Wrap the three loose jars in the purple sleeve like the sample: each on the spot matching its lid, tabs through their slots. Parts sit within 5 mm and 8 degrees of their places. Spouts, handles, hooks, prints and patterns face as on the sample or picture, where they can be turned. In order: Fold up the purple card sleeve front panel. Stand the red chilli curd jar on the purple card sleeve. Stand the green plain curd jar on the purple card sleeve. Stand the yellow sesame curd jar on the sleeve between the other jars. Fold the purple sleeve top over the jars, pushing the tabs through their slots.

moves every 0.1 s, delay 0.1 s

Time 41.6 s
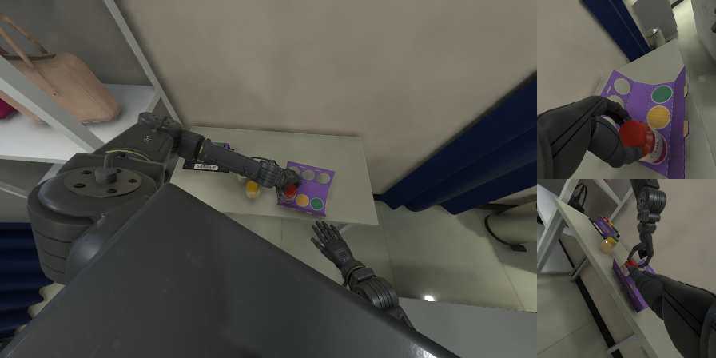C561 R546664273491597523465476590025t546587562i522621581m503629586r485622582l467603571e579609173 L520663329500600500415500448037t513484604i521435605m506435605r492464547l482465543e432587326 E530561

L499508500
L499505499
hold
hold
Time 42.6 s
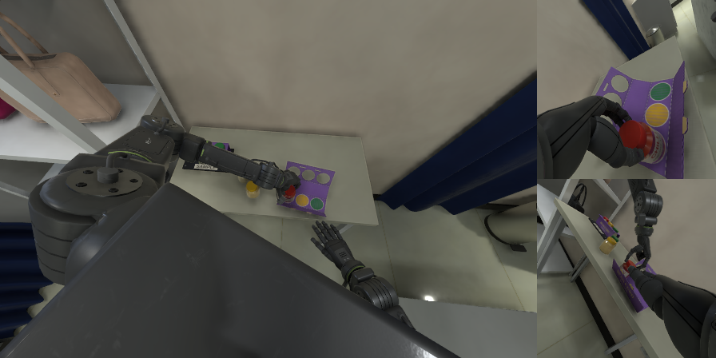C561 R546664273491597523465476590025t546587562i522621581m503629586r485622582l467603571e579609174 L520666330500600500415500448041t513487605i520433605m505433605r492464547l482465543e433588326 E530561

Lt500502500i500497500m500497500
Lt500509500i500492500m500492500r500502502l500501502
Lt500511500i500489500m500489500r500501503l500502503
Lt499508500i500493500m500493500r500502506l501502505
Li500498500m501498500r500500504l500500503
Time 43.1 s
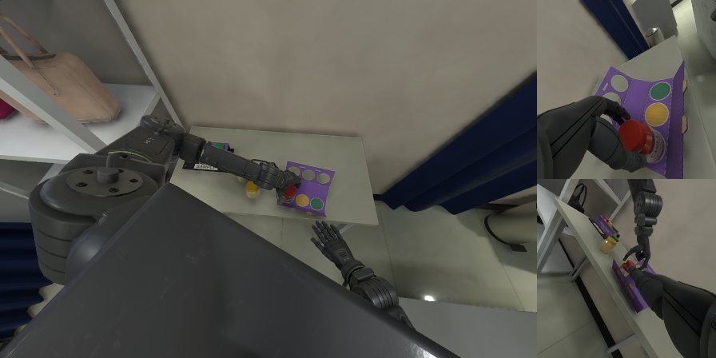C561 R546664273491597523465476590025t546587562i522621581m503629586r485622582l467603571e579609174 L519666329500600500415500448059t513496605i520424606m505424606r492465549l482466545e433588325 E530561

Lr500500502l500500503
Lr500500502
L500491500t500499500i500501500e500493504
L500478500l500500501e497487506
L494468502500496500500r500500502e490482506
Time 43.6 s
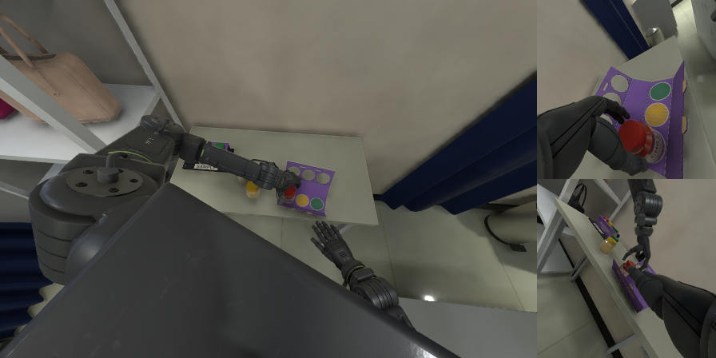C561 R546664273491597523465476590025t546587562i522621581m503629586r485622582l467603571e579609174 L520666329500600500415500448061t512498605i520424606m506424606r492466554l482467549e433588326 E530561

L483464507500489500500
L469470513500481500500
L458481519500474500500l501501501
L450491522500469500500
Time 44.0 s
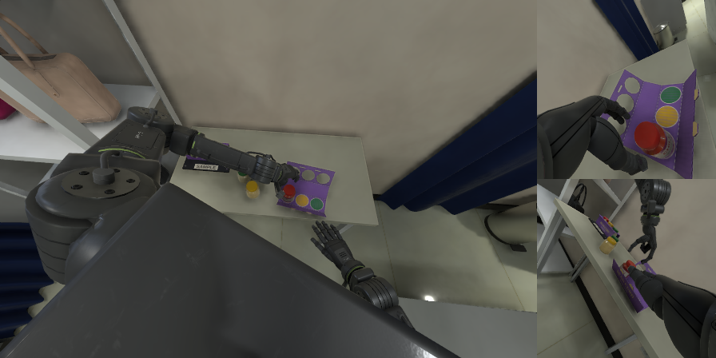C561 R545664273491597523465476590025t546587562i522621581m503629586r485622582l467603571e579609174 L515656332500600500420500439060t512497605i520424606m506424606r492466555l482467549e427582326 E530561

L447497524500467500500
L446499525500466500500e473489488
L447499525500466500500e476487490
L448500524500467500500
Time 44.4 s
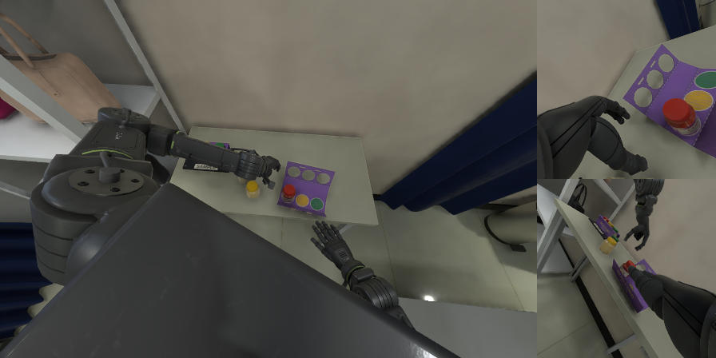C561 R546664273491597523465476590025t546587562i522621581m503629586r485622582l467603571e579609174 L499654339500600500447500415060t513497605i520424606m506424606r492466556l482467550e417579322 E530561

L450500523501468501500
L454501521501471501500
L459503519501474501500
L467506515500479500500
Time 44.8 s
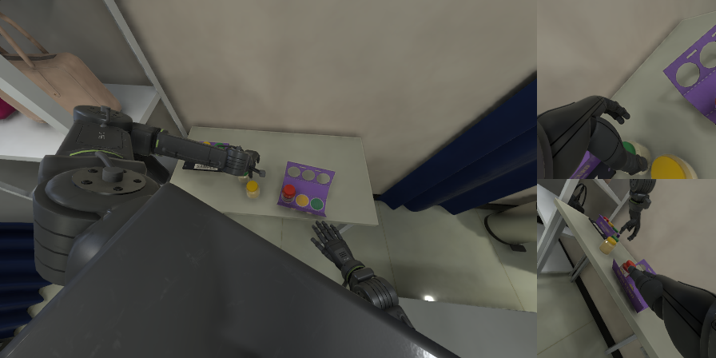C561 R546664273491597523465476590025t546587562i522621581m503629586r485622582l467603571e579609174 L483654347500600500480500402060t513497605i520424606m506424606r492466556l482467550e410575319 E530561

L475511510500484500500
L484512506500490500500
hold
L497504501
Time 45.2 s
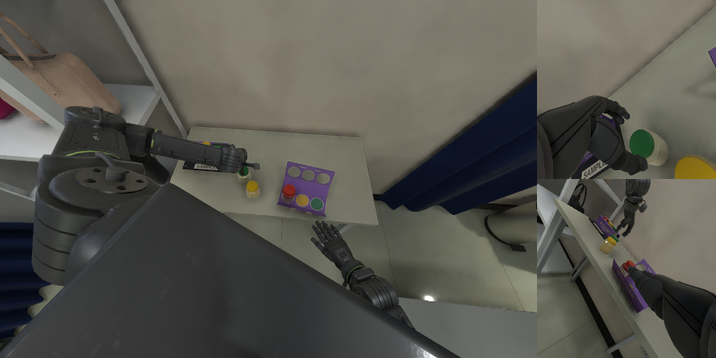C561 R546664273491597523465476590025t546587562i522621581m503629586r485622582l467603571e579610174 L473657352501600500501500400060t513497605i520424606m506424606r492466556l482467550e408575317 E530561

hold
hold
hold
L500509499
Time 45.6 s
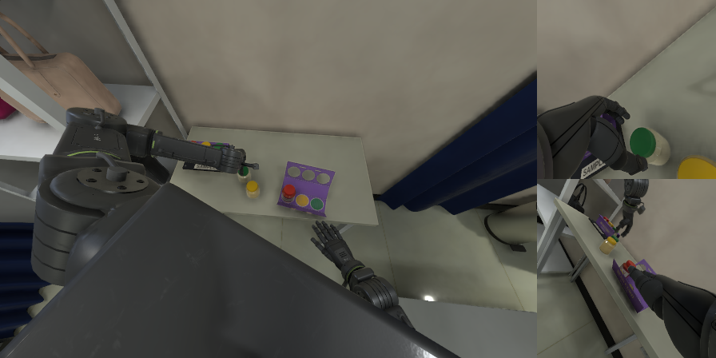C561 R546664273491597522465476590025t546587562i522621581m503629586r485622582l467603571e579610174 L472658352500600500502500400060t513497605i520424606m506424606r492466556l482467550e408576317 E530561

L500518499
L500524498
L500522498
L500515499
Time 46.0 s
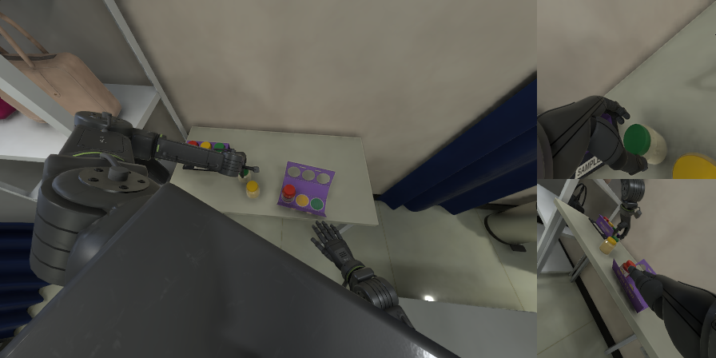C561 R546664273491597523465476590025t546587562i522621581m503629586r485622582l467603571e579610174 L472664352500600500502500400060t513497605i520424606m506424606r492466556l482468550e410578317 E530561

hold
hold
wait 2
Lt500495500i500504500m500505500
Lt500490500i500510500m500511500
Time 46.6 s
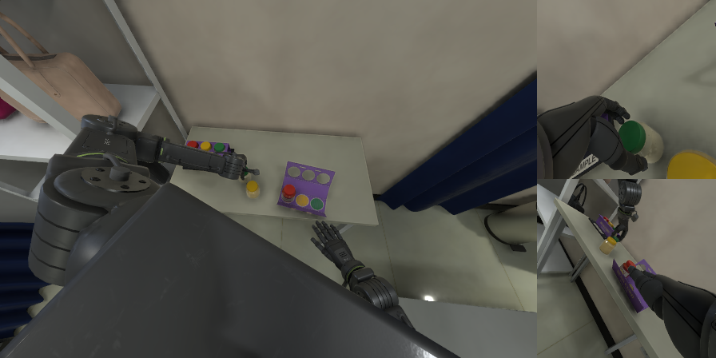C561 R546664273491597523465476590025t546587562i522621581m503629586r485622582l467603571e579610174 L472667352500600500502500400060t513497605i520424606m506424606r492466556l482467550e411580317 E530561

Lt500489500i500511500m500512500
Lt500489500i500511500m500512500
Lt500490500i500505500m500503500
Lt500495499i499503499m500504498
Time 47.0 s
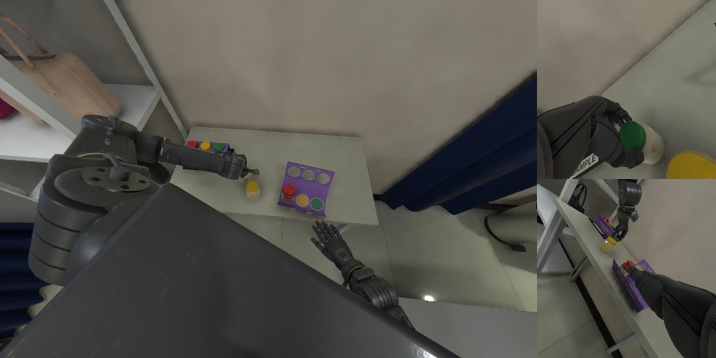C561 R546664273491597523465476590025t546587562i522621581m503629586r485622582l467603571e579610174 L472667352500600500502500400041t513488605i520435606m506435606r492466556l482468550e411580317 E530561

Lt502479495i498510498m499511496r500500498l500500498
Lt503466488i498518495m499519493
Lt502472492i499514497m499515496r500500497l501500498
Lt502471491i499517496m500517495l501500498
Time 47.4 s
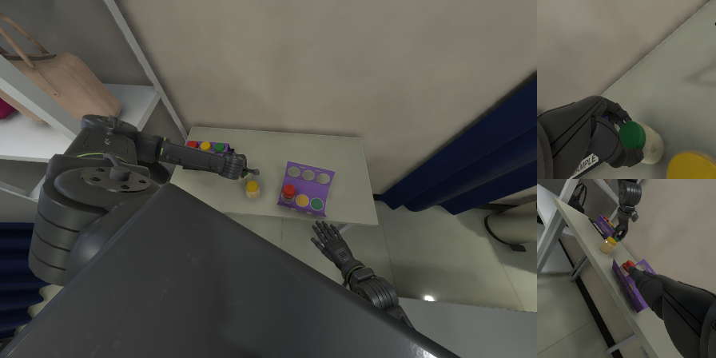C561 R546664273491597522465476590025t546587562i522621581m503629586r485622582l467603571e579610174 L472667352500600500502500400037t513486604i520436605m505435605r492466554l482467549e411580317 E530561

L500491499t502472492r500500498
L500475498r500500498l500500498
L502455498501501501500i498515497r500500498l500500498e489477502
L504438497501503501500e485469501
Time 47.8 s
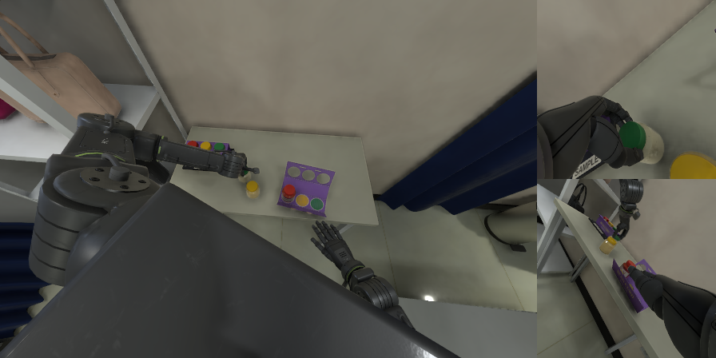C561 R546664273491597522465476590025t546587562i522621581m503629586r485622582l467603571e579609173 L472663352500600500502500400037t513486605i521437605m506436605r492466552l483467547e410579317 E530561

L512439494500510501500t503467489i497516496m499518494r500500498l500500498
R500500499 L523455490500521500500t503464487i497518495m499519493r500500498
L534474486500531500500t504461485i497520494m499521492r500500498l500499498
L540488484500536500500r500499498
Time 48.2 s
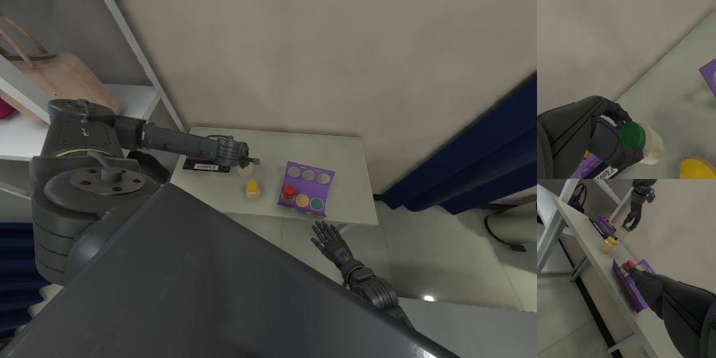C561 R546665273491597523465476590025t546587562i522621581m503629586r485622582l467603571e579610174 L477646350500600500488500401037t513486604i520437605m505436605r492466549l482467544e406570318 E530561

L541495483500538500500t503462486m500520493
L542498482500539500500
L542499482500539500500t503464487i498518495m500519493r499499499l500499500
L542499482500539500500t503466488m499518494e517502513
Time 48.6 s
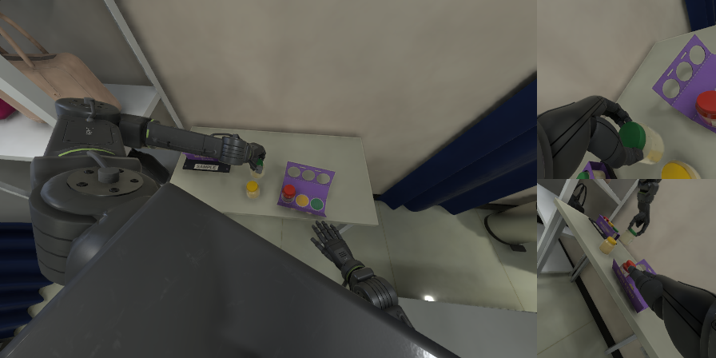C561 R546665273491597522465476590025t546587562i522621581m503629586r485622582l467603571e579610174 L490644345499600500448500414037t512486605i520437605m506436605r492465548l482466543e408571319 E530561

L542499483500539499500t503467489i498517496
L542499483500539499500t503468489i498516496m499517494r500499499l500499499
L542499483500539499500t503468490
L542498483500538500500t503469490
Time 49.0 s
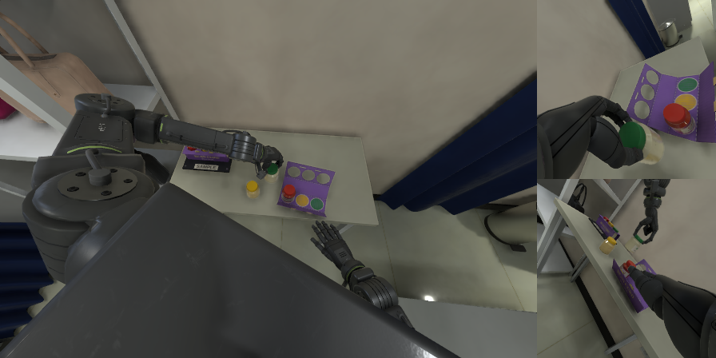C561 R546664273491597523465476590025t546587562i522621581m503629586r485622582l467603571e579610174 L504644340499600500417500445037t512486605i520437605m505436605r491464547l482465543e414572323 E530561

L542498482500538500500m500517495
L542498482499538500500
L542498483499539500500e547486524
L542498483500539500500e552484523
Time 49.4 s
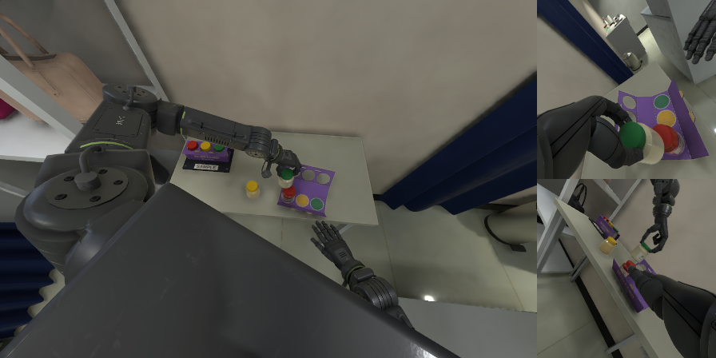C561 R546664273491597523465476590025t546587562i522621581m503629586r485622582l467603571e579610173 L518644334499600500401499485037t512486605i520437605m505436606r492464547l482465542e425571330 E530561

L541498484500539499500
L541498484500538499500
L541498483500538500500
L542498482500539500500
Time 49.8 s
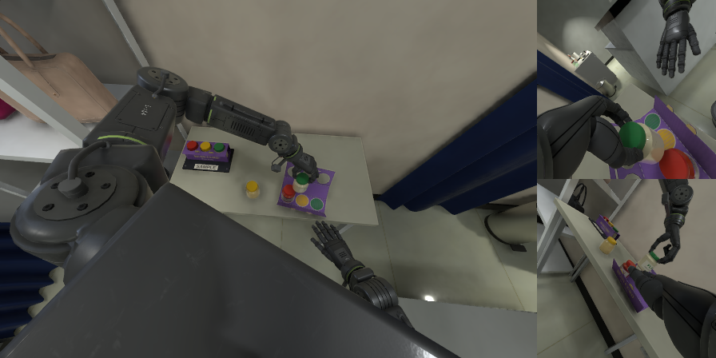C561 R545664273491597522465476590025t546587562i522621581m503629586r485622582l467603571e579610173 L531644329499600500404499528037t512486605i520437605m505436606r492464547l482465542e441567336 E530561

L541499482500539499500
L539500482499539499500
L534506484499539499500
L526514488500539499500
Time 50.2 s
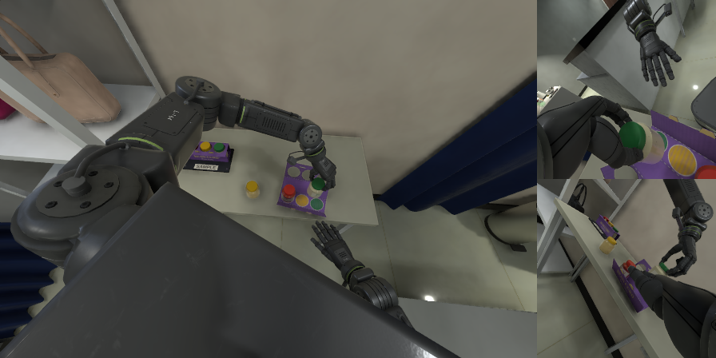C561 R545664273491597523465476590025t546587562i522621581m503629586r485622582l467603571e579610173 L544645324499600500425499566037t512486605i520437605m505436606r492464547l482465542e459572337 E530561

L517523492500538499500
L508531495500537499500e548519480
L502533497500535499500e546519478
L500531498500531500500
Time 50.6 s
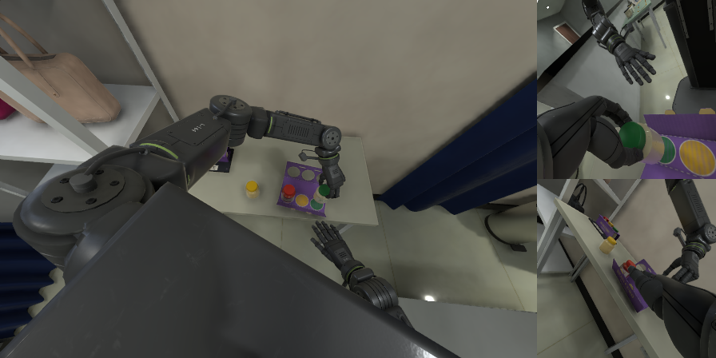C561 R545664273491597523465476590025t546587562i522621581m503629586r485622582l467603571e578609173 L550653322499600500459500591037t512486605i520437605m505436606r492464547l482465542e475579331 E530561

L499527499500526500500
L499522499501522500500
L498516499501516500500
hold
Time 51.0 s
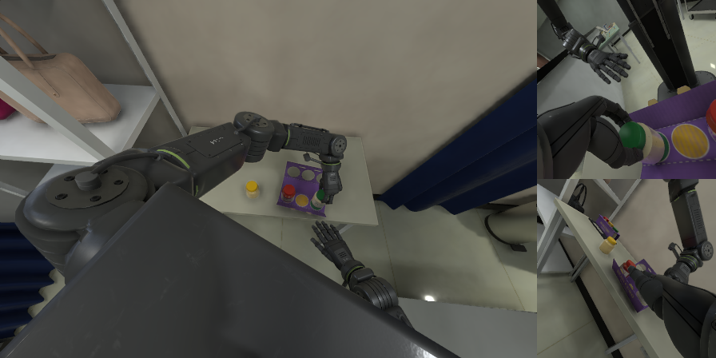C561 R545665273491597523465476590025t546587562i522621581m503629586r485622582l467603571e578609173 L550662322499600500488500599037t512486605i520437605m505436606r492464547l482465542e488584324 E530561

hold
hold
hold
hold
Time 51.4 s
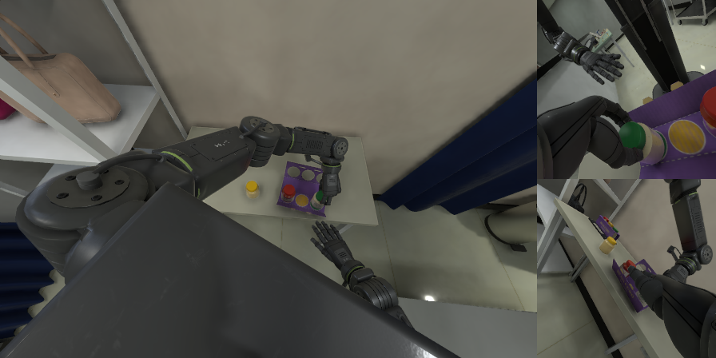C561 R545664273491597523465476590025t546587562i522621581m503629586r485622582l467603571e578610173 L550664322499600500493500600037t512486605i520437605m505436606r492464547l482465542e491586321 E530561

hold
L499499500
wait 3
L497504498
L496508497500501499500
L496508497
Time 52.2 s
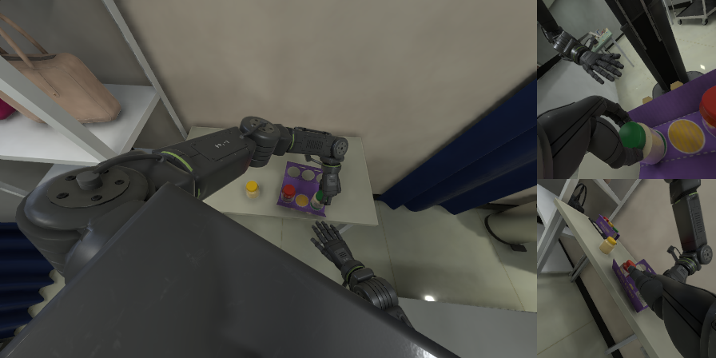C561 R545665273491597523465476590025t546587562i522621581m503629586r485622582l467603571e578609173 L550664322499600500493500600037t512486605i520437605m505436606r492464547l482465542e491586321 E530561

hold
L498501499
hold
hold
Lt501484497i499508499m500509498
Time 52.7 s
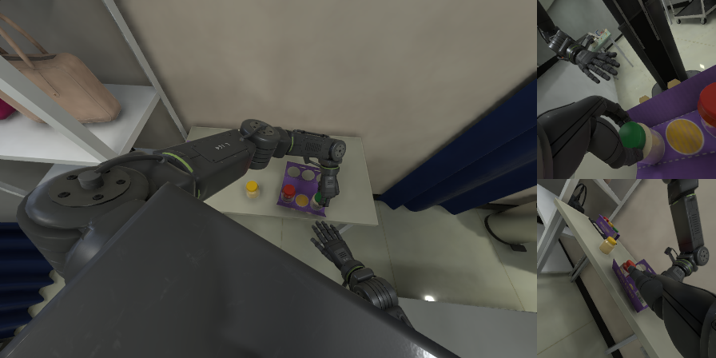C561 R545665273491597523465476590025t546587562i522621581m503629586r485622582l467603571e578610174 L549666321500600500494500600037t512486604i520437605m505436606r492464547l482465542e491587320 E530561

Lt501500500i500501500m500501500
Lt500501500i500499500m500499500
Lt500501500i500498500m500498500
Lt500501500i500498500m500498500
Lt500502500i500497500m500497500
Lt500507500i500492500m500492500r500501503l500501503
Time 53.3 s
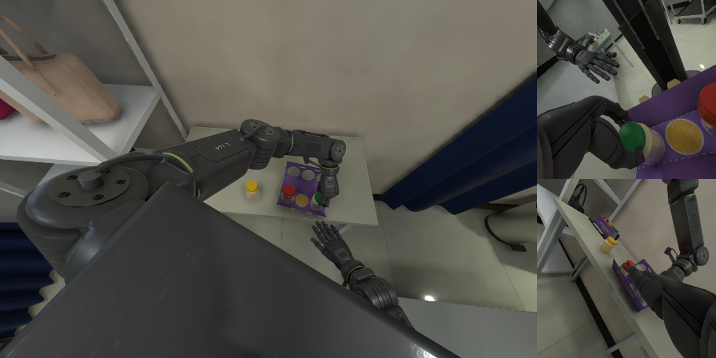C561 R545665273491597523465476590025t546587562i522621581m503629586r485622582l467603571e578610174 L549666321500600500494500600043t512490605i520435605m505434606r492464547l482465542e491587320 E530561

Lt500509500i500489500m500489500
Lt500507500i500492500m500493500r500502506l501502505
Lt500503500r500500504l500501502
Lr500500503
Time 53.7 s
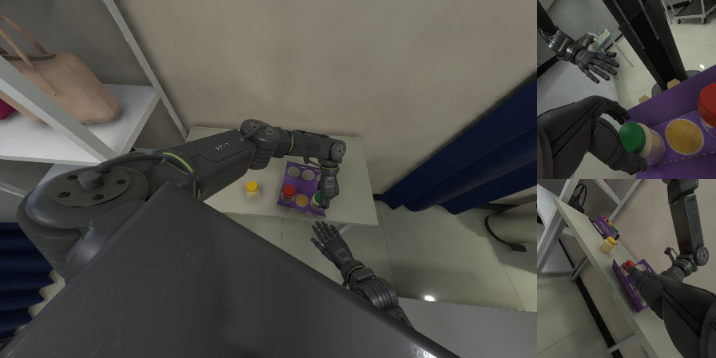C561 R545664273491597523465476590025t546587562i522621581m503629586r485622582l467603571e578610174 L549666321500600500494500600061t512498605i520425606m505424606r492466551l482466546e491587320 E530561

Lt500499500r500500502l500500501
hold
Lr500500502
L499491499l500500501
L499476499r500500501l500500501
L490466502500499500500r500501501l500500501e476479524
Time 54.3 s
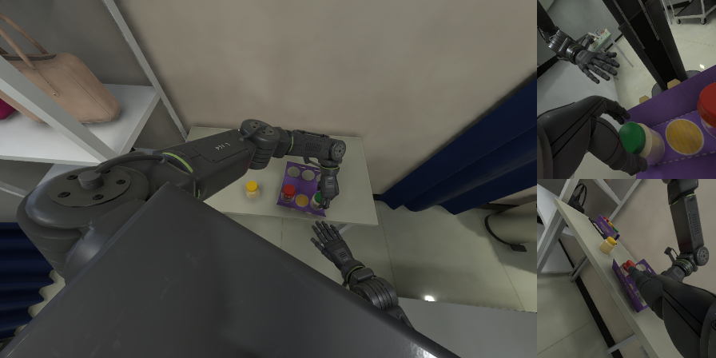C561 R545665273491597523465476590025t546587562i522621581m503629586r485622582l467603571e578610174 L549666321500600500494500600060t512497605i520425606m505424606r492465555l482467548e491587321 E530561

L473463506500497500500l500500501e460471533
L452472509499495500500e444472535
L436483511499493500500e433478530
L428493513499492500500l501500501e427485521
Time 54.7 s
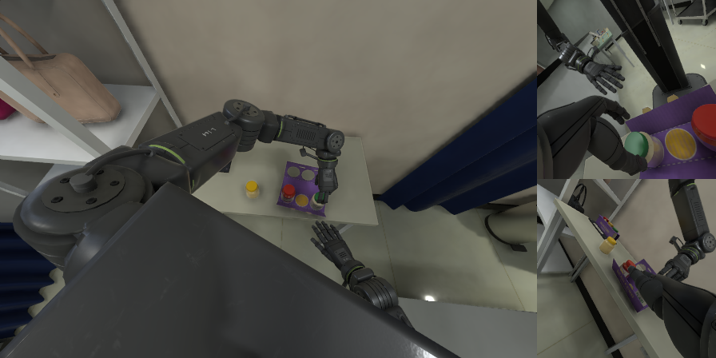C561 R545665273491597523465476590025t546587562i522621581m503629586r485622582l467603571e578609174 L543655323500600501492499600060t512497605i520425606m505424606r492466556l482467549e479579330 E530561

L425497513499491500500e426489513
L424499514499491501500e429489507
L424500514499491501500
L425500514499492501500
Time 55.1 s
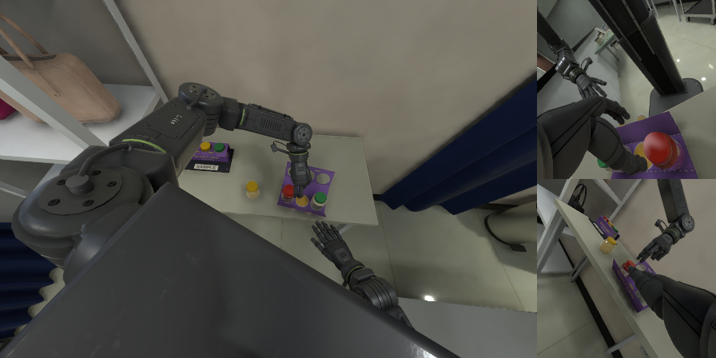C561 R545665273491597523465476590025t546587562i522621581m503629586r485622582l467603571e579609173 L520654327501600501482500598060t512497605i520425606m505424606r492466556l482467550e456574336 E530561

L428500513499492500500
L433500512500493500500
L440502511500493501500e454491488
L452506508500495501500
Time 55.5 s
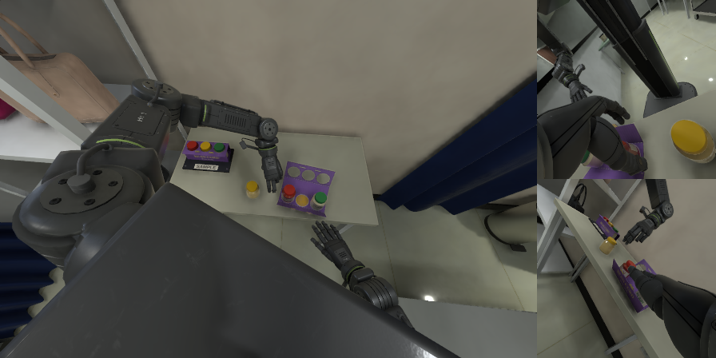C561 R545664273491597523465476590025t546587562i522621581m503629586r485622582l467603571e579609173 L497654332501600500473500596060t512497605i520425606m505424606r492466556l482467550e434571333 E530561

L466512506500496501500
L478513504
hold
L495504500
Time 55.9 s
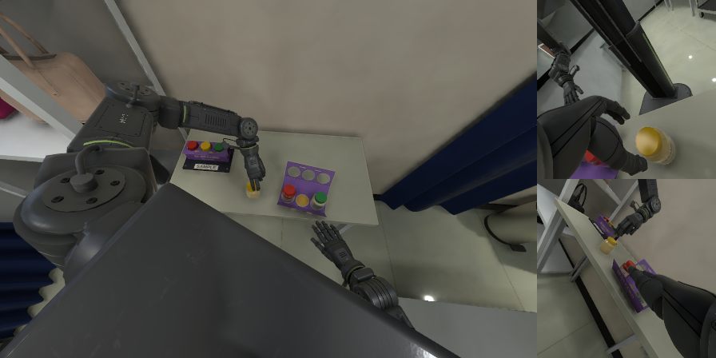C561 R546664273491597523465476590025t546587562i522621581m503629586r485622582l467603571e579610174 L484657334500600500468500595060t512497605i520425606m505424606r492466556l482467550e426570331 E530561

hold
hold
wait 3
L501499498
hold
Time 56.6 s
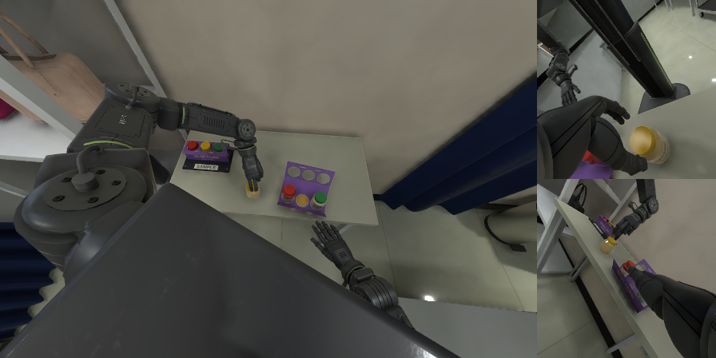C561 R546664273491597523465476590025t546587562i522621581m503629586r485622582l467603571e579610173 L482658335500600500468500595060t512497605i520425606m505424606r492466556l482467550e425571330 E530561

hold
L501500499
hold
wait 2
L499509499
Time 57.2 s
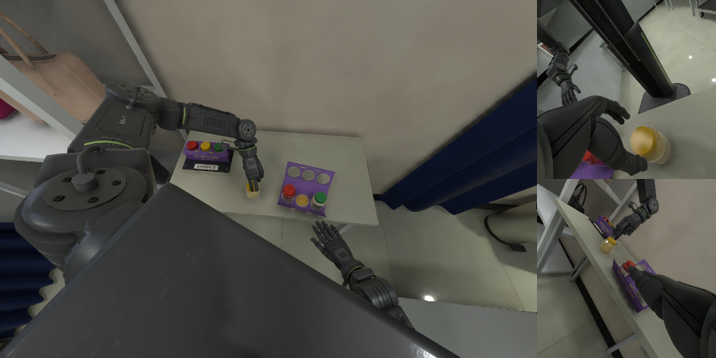C561 R546664273491597523465476590025t546587562i522621581m503629586r485622582l467603571e579610173 L483658334500600500468500595060t512497605i520425606m505424606r492466556l482467550e425571330 E530561

L499519499
L499524499
L500523499
L500515499
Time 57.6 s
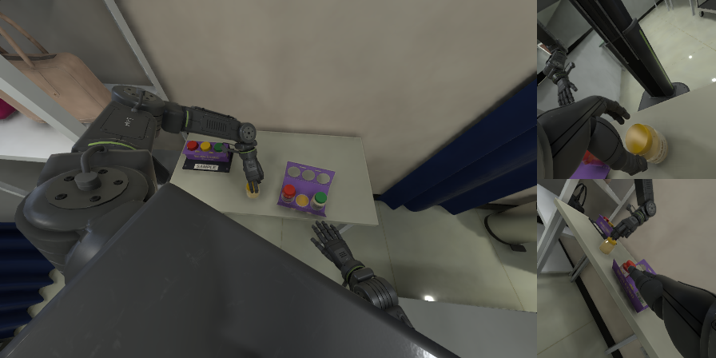C561 R546664273491597523465476590025t546587562i522621581m503629586r485622582l467603571e579610174 L482663335500600500468500595060t512497605i520425606m505424606r492466556l482467550e427573330 E530561

hold
hold
hold
hold
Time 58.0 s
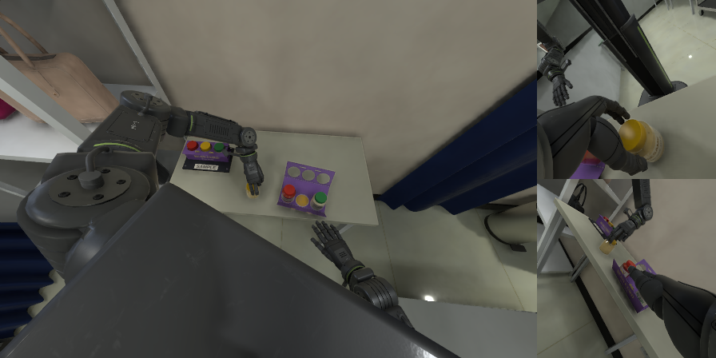C561 R546664273491597523465476590025t546587562i522621581m503629586r485622582l467603571e579610173 L482667335500600500468500595060t512497605i520425606m505424606r492466556l482467550e429576330 E530561

Lt500495500i500505500m500505500
Lt500490500i500510500m500511500
Lt500489500i500511500m500512500
Lt500489500i500511500m500512500
Lt500490500i500505500m500506499
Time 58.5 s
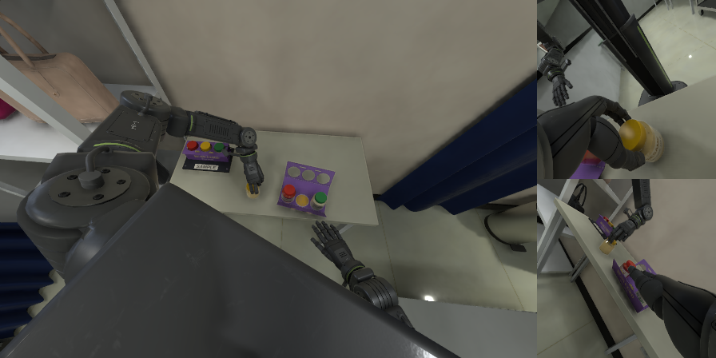C561 R546664273491597523465476590025t546587562i522621581m503629586r485622582l467603571e579610173 L482667334500600500468500595044t512489605i520433606m505433606r492466556l482467550e429576330 E530561

Lt501495499
Lt502478495i499510498m499511496r500500498l500500498
Lt504465488i498518495m499518493
L500500499t504461485i498521494m499520492r500500497
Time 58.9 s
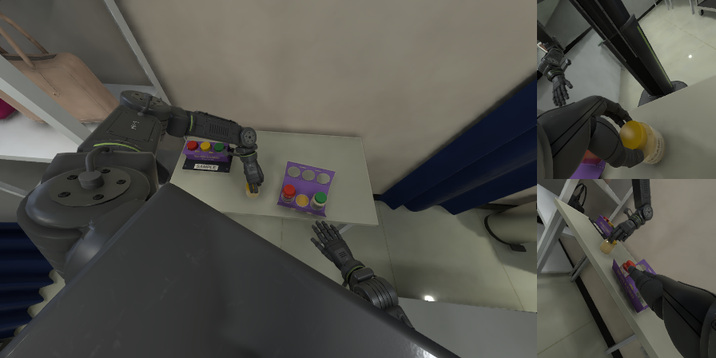C561 R546664273491597523465476590025t546587562i522621581m503629586r485622582l467603571e579610174 L482667335500600500468500595039t513487605i520436606m505436606r492466555l482467550e429576330 E530561

Lt504460483i497523493m500523491l500500498
L500491499t504460484r500500498
L500476499r500500498l501500498
L501457499500499500500t504461485i497522494m499522492r500500498l501499498
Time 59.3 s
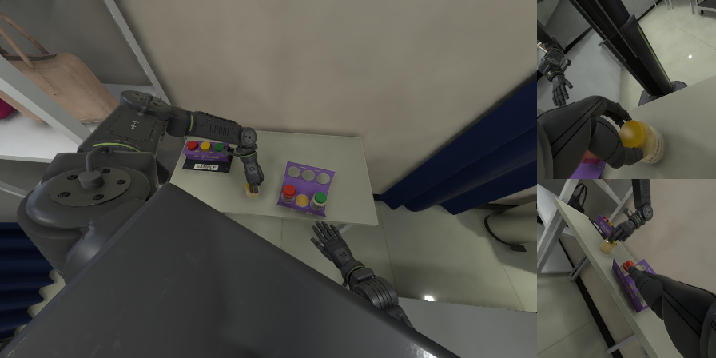C561 R546664273491597523465476590025t546587562i522621581m503629586r485622582l467603571e579610174 L482666334500600500468500595036t513486604i521437605m506437605r492466552l482467547e429576330 E530561

L503440499500497500500t504463487i498520495m499520493r500500498
L511440497500490500500t503466489i498518496m499518494r500500498l500500498e479471498
L523454495500479500500t503469490i498517496m499517494r500500498l500500498e487480499
L535473492499470500500t502471492i497515497m499516495r500499498e497490501
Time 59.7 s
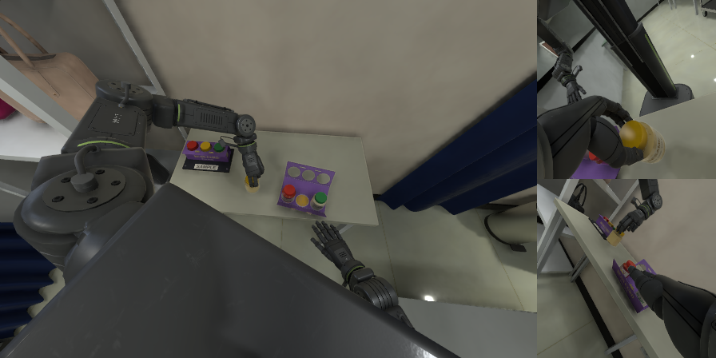C561 R546664273491597523465476590025t546587562i522621581m503629586r485622582l467603571e579610173 L484650334500600501464499593037t513486605i521437605m506437606r492466550l483466545e422568329 E530561

L542487492499465499500t502473492m499515495
L544494491499463499500t502474493i497514497m499514496l500499499
L544498491500462499500r499499499
L544499490500462499500t503473492
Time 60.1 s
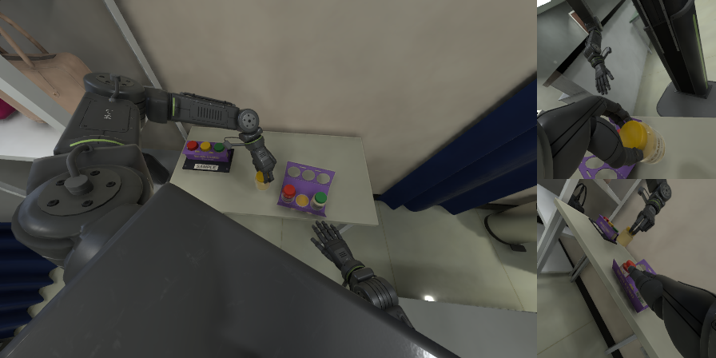C561 R546664273491597522465476590025t546587562i522621581m503629586r485622582l467603571e579610173 L496644332499600500434500575037t512487604i520437606m505437606r492466548l482466543e421565330 E530561

L544499490500462499500t503471492i498516496m500516495e516497508
L544499491500462499500t503470491m500516494r500499499e520495510
L545498491500462499500t502468490i498517496m500517494e525497511
L545498490500462499500e524507508
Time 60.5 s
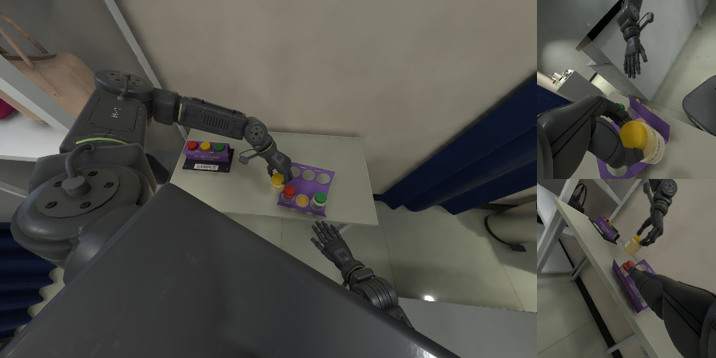C561 R546665273491597523465476590025t546587562i522621581m503629586r485622582l467603571e579610173 L510644330499600500409499541037t513487604i520437606m505437606r491465547l482465543e426565332 E530561

L545498489500462499500e523522503
L544499490501462498500e523534498
L543500492501461498500
L537506494501461498500
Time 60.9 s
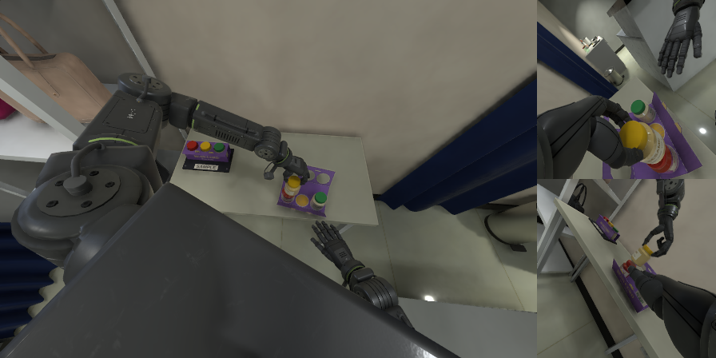C561 R545664273491597522465476590025t546587562i522621581m503629586r485622582l467603571e579610173 L524644327498600499400498500037t512486604i520437606m505437606r492464547l482465543e433570334 E530561

L528514496501460498500
L518524497501461498500
L509531498501462499500
L503534499501465499500e517538480
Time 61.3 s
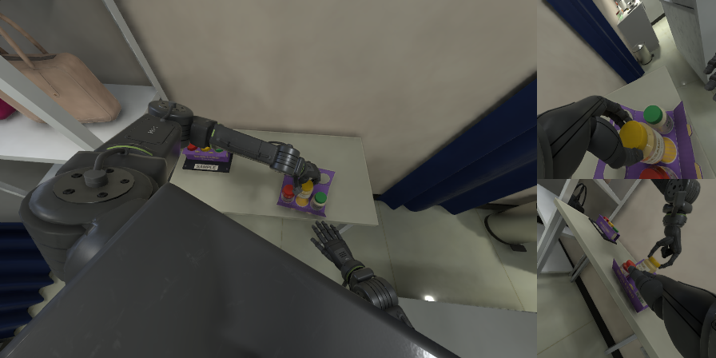C561 R545665273491597523465476590025t546587562i522621581m503629586r485622582l467603571e579610173 L534648325499600499409499458037t512486604i520437606m505437606r492464547l482465543e441584330 E530561

L500532499501469500500e516533481
L500528499501474500500t503469491e515527483
L500524499501478500500e513523485
L499517498501484500500
